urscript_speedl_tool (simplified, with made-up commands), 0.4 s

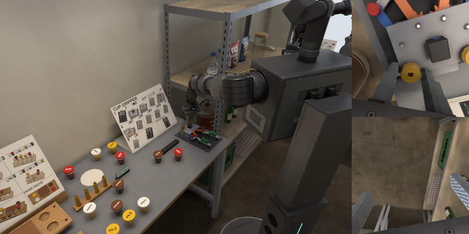R 636 507 1264, 0 100 0, -94 0 34, 110. L 90 916 1331, 0 100 0, -94 -1 -35, 34. Base. Camera 983, -1 55 83, 100 1 0

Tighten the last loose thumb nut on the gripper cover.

right: speedl(in_tool([0.000, 0.000, 0.000, 0.00, 0.00, 0.00]), a=5)
right: rq_move(0)
left: speedl(in_tool([0.000, 0.000, 0.000, 0.00, 0.00, -0.25]), a=5)
left: rq_move(222)
set_base([0.000, 0.000, 0.000])
